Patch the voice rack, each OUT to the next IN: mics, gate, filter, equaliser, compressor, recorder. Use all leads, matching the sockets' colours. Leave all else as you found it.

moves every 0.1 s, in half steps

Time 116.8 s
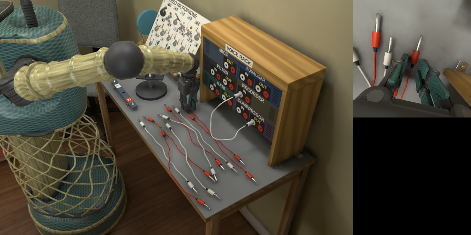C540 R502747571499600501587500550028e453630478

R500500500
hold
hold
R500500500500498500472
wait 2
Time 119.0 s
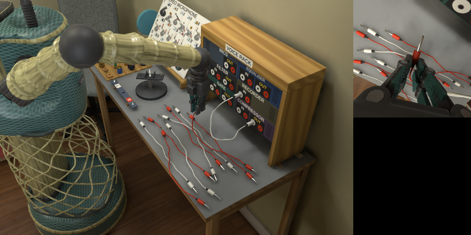C540 R512717530501600502568501426013e428608461

R566474466498540500500e512500520
R566484484500520498500e523508520
R543496501
R520500508
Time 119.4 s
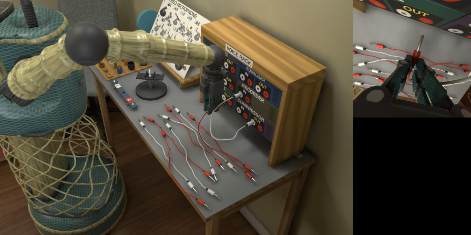C540 R524714526501600501552501414013e432609465

hold
R500498502500500500500
hold
hold
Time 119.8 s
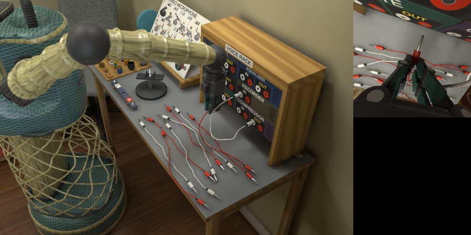C540 R525714527501600501552500414013e432609465

R505500505
R510502510
R512502510
R512500510
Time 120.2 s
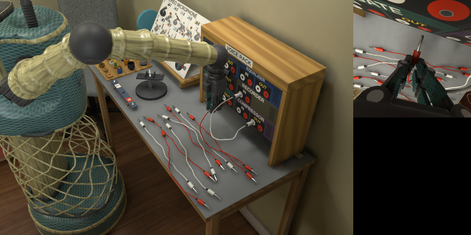C540 R527714528501600501552500414013e434609467

R512504510
R512508510
R512506510
R512500508500500498500
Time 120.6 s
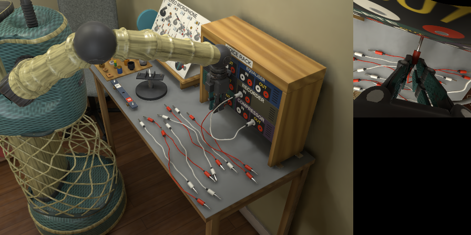C540 R530715530501600501552500414013e436610469

R507498505
hold
hold
R500498500
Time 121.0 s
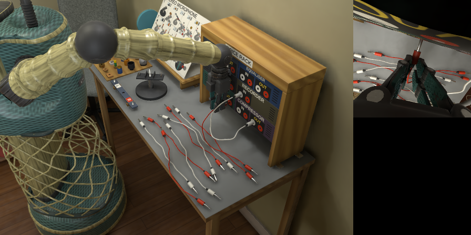C540 R531715530502600501552500414013e437610470

R500498502502500498500
R505500503506500491500
R509502506510500481500
R509502506515500474500e475502460
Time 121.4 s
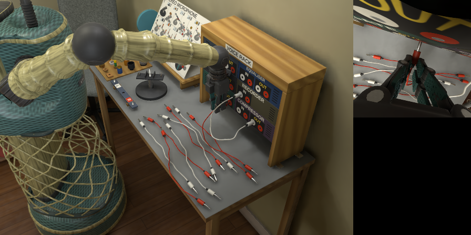C540 R531716531510599505552500414013e435610468

R512502508519500472500e472504455
R519500512513500477500e484504471
R526498515509502484500e496504491
R533496522e507504505
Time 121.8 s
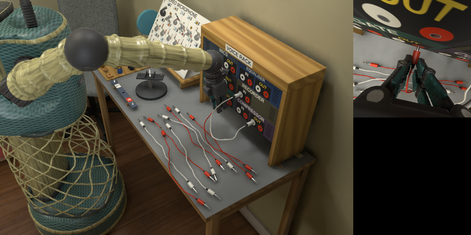C540 R534716532522597513551500414014e432611462

R524500515503500495500e510506508
R521500514
R519500512
hold
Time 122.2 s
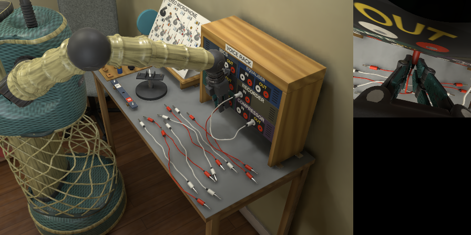C540 R535716533522597513552500414013e433612463

hold
R507500505
R502500502
hold
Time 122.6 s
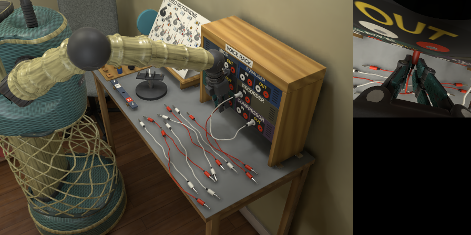C540 R535716533522597513552500414013e433612463

R503500503502500498510
R503498503502500498508
hold
hold
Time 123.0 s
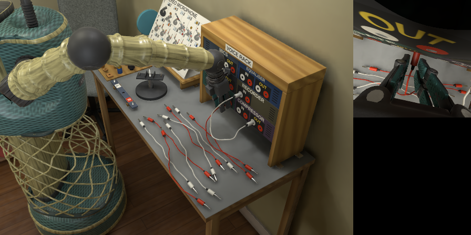C540 R536716534523596514552500414021e433611463

R498500498
R495492497
R491478496
R479452490
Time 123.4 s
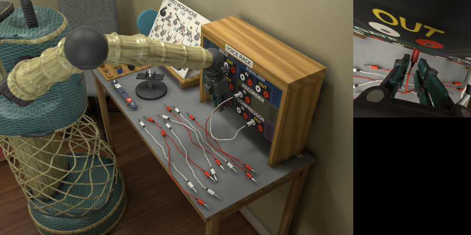C540 R535714533523596514552500414021e431610462

R466426483500502500506e454468475
R454402477498514502500e439450480
R449390470497526505500e430436496
R463402453494542509500e437436511
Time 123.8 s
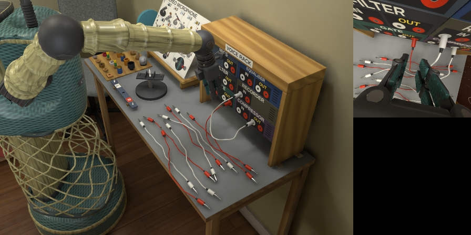C540 R525692526523597510539500408027e418600458

R486428432492556512500e457448521
R523480415495562513500e498474531
R553528411495564513500e536502537
R567556412495566515500e562524540
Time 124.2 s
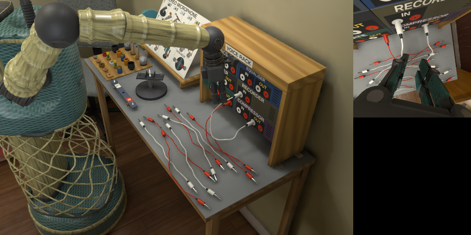C540 R531690508515599497495498400027e416594463

R572562415497566515500e569538538
R572564417499564513500e575550533
R571570420501564512500e578562529
R566584427502564510500e576572523
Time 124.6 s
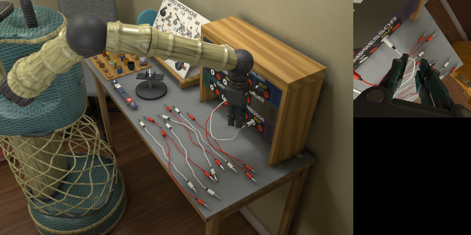C540 R546704491502600494449496414027e432605470

R556600437502560510500e573580517
R538612455502544508500e561578510
R523616473501528504500e547570502
R507596486500514500500
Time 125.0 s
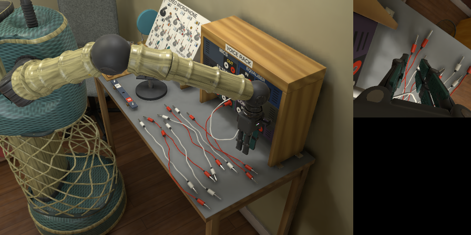C540 R553728482495600496427494432027e445621472

R501564494
R498530500
R498510502
hold
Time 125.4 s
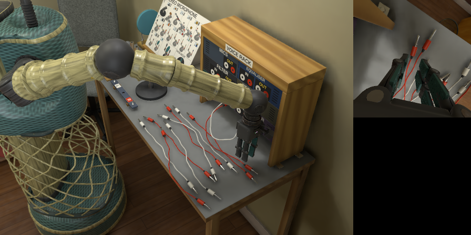C540 R553734482496600496427495432027e448625472

hold
R500510500
R502526500
R502540500
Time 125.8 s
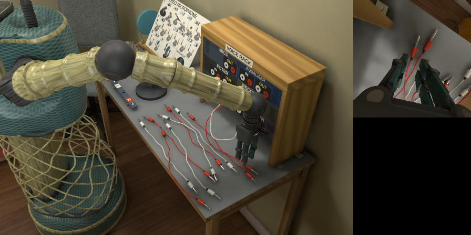C540 R554737482496600496427495432027e448626472

R502546500
R500540500
R498532500e507520494
R498522502
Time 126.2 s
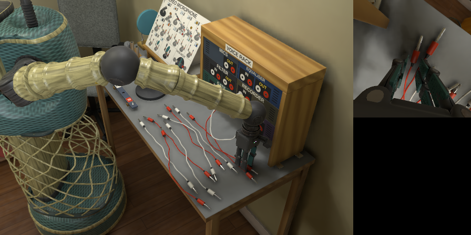C540 R553746482496600496427494432027e451631472

R500514500
R500506500
hold
hold
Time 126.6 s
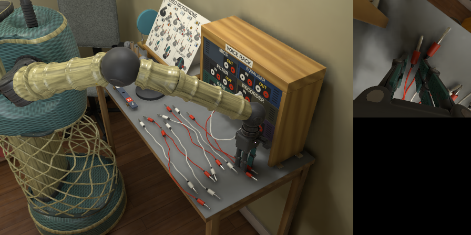C540 R554746482496600496427494432027e451632472

R500504500500500500473
hold
hold
hold
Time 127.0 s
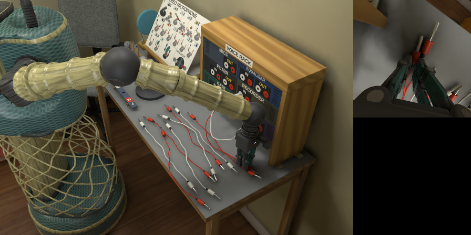C540 R554746482496600496426494432014e451632472

hold
R500496502
R498482500
R478456494
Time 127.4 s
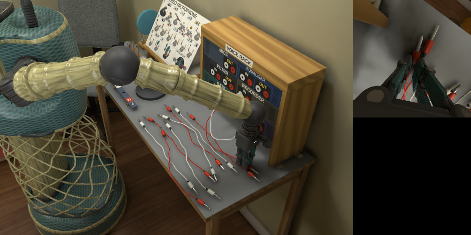C540 R553744482496600496427494432013e450631472

R454430483502498500500
R426420469502488500500e428426450
R405424457500480502500e410426433
R394432451500470502500e398432425
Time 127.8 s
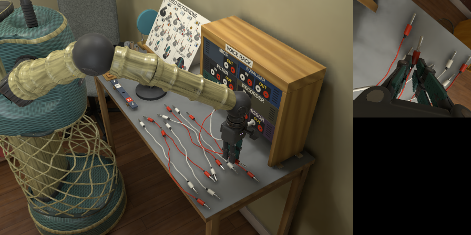C540 R539730476497600496432495427013e436616462

R387434450502460502500e387440422
R383430461502454502500e382446427
R385426479500454502500e382452433
R393428508500454502500
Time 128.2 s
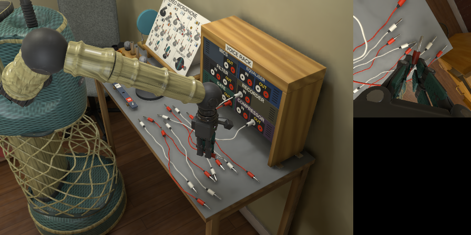C540 R512713468500600496462497407013e411603446

R404430539502452502500
R420436568502452502500e429470484
R437442589500452502500e454476497
R461452604500452502500e484480510
